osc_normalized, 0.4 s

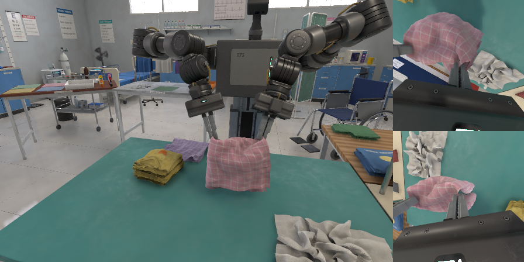R 627 -125 1014, 28 33 -90, 28 -93 -26, 2. L 603 20 1013, 40 -26 -88, -4 95 -30, 3. Base. Camera 1242 -55 1277, -91 -18 -37, -19 98 0

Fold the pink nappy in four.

[0.028, -0.065, -0.053, 0.106, -0.182, -0.259, 0.98, 0.201, -0.011, -0.051, -0.044, -0.172, -0.313, 0.94, 0.000, 0.000, 0.000]
